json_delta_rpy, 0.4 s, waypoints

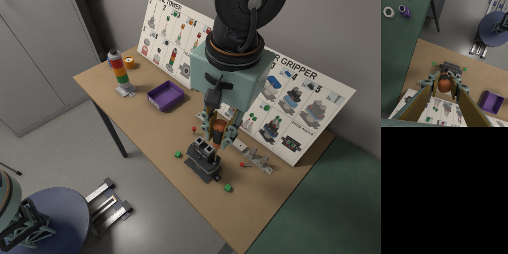R 683 -546 242, 0 1 -100, -21 98 1, 31. Base. Camera 429 -722 687, 40 44 -80, 73 -69 -1

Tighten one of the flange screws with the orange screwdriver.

{"arm": {"position": {"x": 0.6, "y": 1.8, "z": -5.0}, "rotation": {"roll": 0.0, "pitch": 0.1, "yaw": -33.4}, "grip": 0.00}, "base": {"forward": -0.1, "left": 0.0, "turn_left": 0.0}}
